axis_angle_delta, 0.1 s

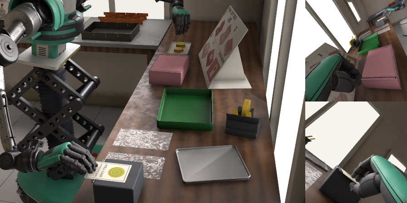R 400 -686 839, 85 -1 -53, 53 8 85, 10, tips 15 33 124, 21 59 125, 4 58 126, -13 59 122, -27 61 109. L 508 319 923, 3 -37 -93, -42 84 -35, 0, tips 14 -41 124, 21 -51 126, 4 -51 125, -12 -51 121, -27 -53 109. Base. Camera 740 -1482 1481, -18 87 -46, 98 19 -2

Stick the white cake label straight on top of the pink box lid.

right position: 0.0 0.0 0.0; gripper: 0.2; thumb: 0.0 0.4 0.0; index: 0.0 -0.5 0.0; middle: 0.0 -0.6 0.0; ring: 0.0 -0.6 0.0; little: 0.0 -0.5 0.0
left position: 0.0 0.0 0.0; thumb: 0.0 -0.3 -0.1; index: 0.1 0.2 0.0; middle: 0.0 0.0 0.0; ring: 0.0 0.0 0.0
base: 0.0 0.0 0.0
